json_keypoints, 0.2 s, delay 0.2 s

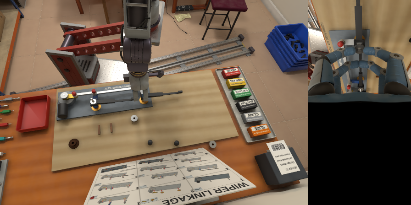R 337 -462 889, 0 0 -100, 29 -96 0, 16, tips 19 -16 131, 18 16 131, -18 5 130, -18 -7 130. Base. Camera 405 -814 1508, 0 46 -89, 99 11 5
{"arm": {"points": [337.8, -462.7, 1009.0, 332.0, -445.3, 889.1, 342.5, -479.5, 888.9], "thumb": [18.6, -15.6, 131.4], "index": [18.4, 16.2, 131.4], "middle": [-18.4, 4.8, 130.4], "ring": [-18.4, -6.9, 130.5]}, "base": [0.0, 0.0, 0.000]}

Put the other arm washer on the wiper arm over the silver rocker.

{"arm": {"points": [337.7, -462.7, 991.2, 334.1, -452.3, 871.3, 340.3, -472.5, 871.2], "thumb": [18.6, -10.7, 129.0], "index": [18.4, 9.2, 127.7], "middle": [-18.4, -0.5, 127.9], "ring": [-18.4, -1.4, 127.8]}, "base": [0.1, 0.1, 0.000]}
